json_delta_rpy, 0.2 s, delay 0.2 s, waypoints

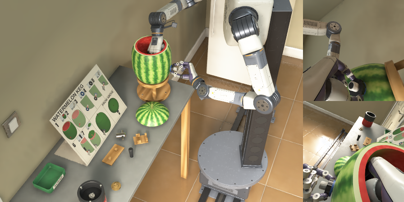R 431 25 230, -30 6 -95, 40 91 -7, 0, tips 16 36 125, 17 52 126, 6 45 63, -10 43 56, -22 41 51. L 373 38 194, 96 -28 -1, 26 92 -30, 20, tips 15 -22 125, 15 -71 126, 6 -43 74, -10 -41 66, -21 -39 60. Base. Camera 323 1679 1593, 8 -71 -70, -100 -6 -5

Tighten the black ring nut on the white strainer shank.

{"right": {"position": {"x": 1.0, "y": 1.4, "z": 0.3}, "thumb": {"thumb_x": 2.9, "thumb_y": 19.7, "thumb_z": -7.9}, "index": {"index_x": 2.0, "index_y": -13.1, "index_z": -4.9}, "middle": {"middle_x": 0.0, "middle_y": -0.5, "middle_z": 0.3}, "ring": {"ring_x": -0.2, "ring_y": -0.2, "ring_z": -0.1}, "little": {"little_x": 0.7, "little_y": -1.0, "little_z": 0.7}}, "left": {"position": {"x": 1.4, "y": 3.5, "z": 0.2}, "rotation": {"roll": 0.0, "pitch": 0.0, "yaw": -1.5}, "grip": 0.03, "thumb": {"thumb_x": 1.1, "thumb_y": -18.0, "thumb_z": -5.3}, "index": {"index_x": 2.3, "index_y": 16.6, "index_z": -5.3}, "middle": {"middle_x": 0.0, "middle_y": -0.1, "middle_z": -4.1}, "ring": {"ring_x": 0.0, "ring_y": 0.0, "ring_z": -4.1}, "little": {"little_x": 0.0, "little_y": 0.0, "little_z": -3.0}}, "base": {"forward": 0.0, "left": -0.4, "turn_left": 0.0}}
